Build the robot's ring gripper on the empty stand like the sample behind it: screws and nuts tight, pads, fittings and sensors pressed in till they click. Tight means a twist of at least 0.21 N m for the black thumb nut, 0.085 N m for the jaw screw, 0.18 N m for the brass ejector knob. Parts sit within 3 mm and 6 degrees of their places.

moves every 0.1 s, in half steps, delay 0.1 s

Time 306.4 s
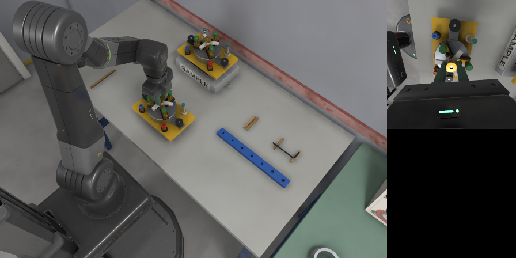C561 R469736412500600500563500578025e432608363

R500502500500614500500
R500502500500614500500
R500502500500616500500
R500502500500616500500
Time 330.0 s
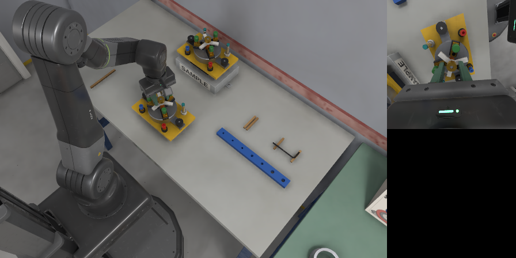C561 R469736412501600500416501446034e432608363

R500484500
R500466500500500500540
R499434497499500502540
R497408497499500502540
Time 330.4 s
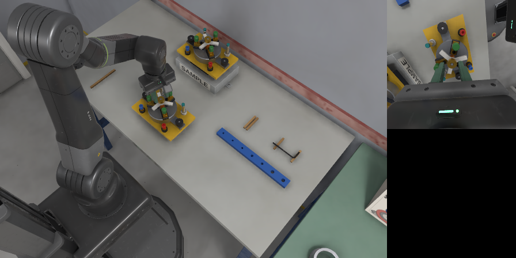C561 R469731412501600500416501446034e431608360

R497402497500500500540
R498412499500500500540
R498436499500500500540
R500460500499500502524
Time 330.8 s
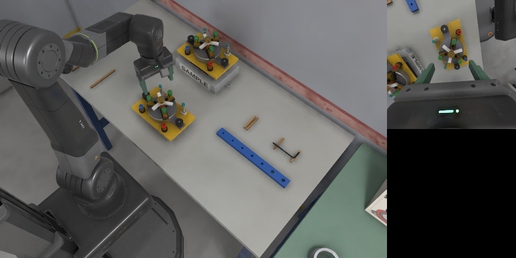C561 R468712412501600500416501446096e426605347

R500482500
R500494500500500500500
hold
hold
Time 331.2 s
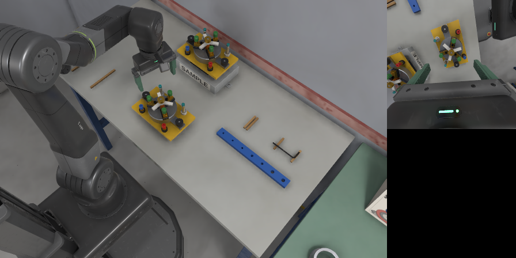C561 R468708412500600500416500446110e424604344

hold
hold
R500502500
hold
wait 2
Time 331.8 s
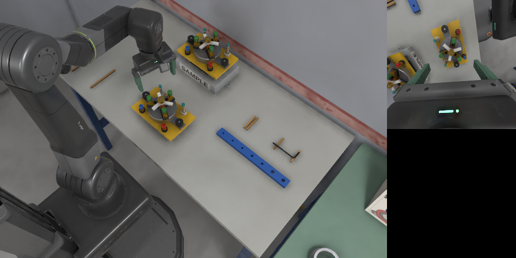C561 R468709412500600500416500446110e425604344

hold
hold
hold
hold
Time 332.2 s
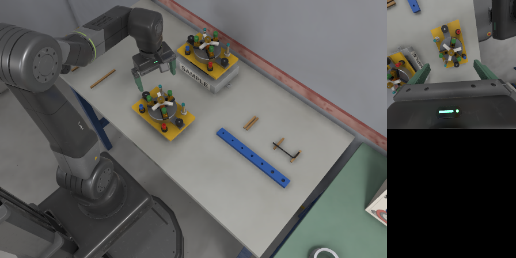C561 R468709412500600500416500446110e425604344

hold
hold
hold
hold
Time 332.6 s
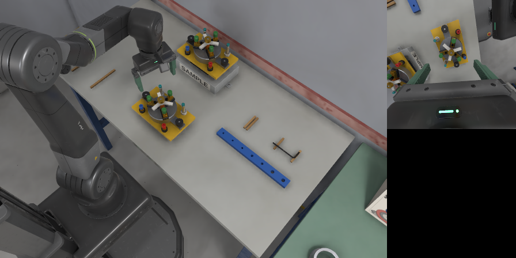C561 R468709412500600500416500446110e425604344

done
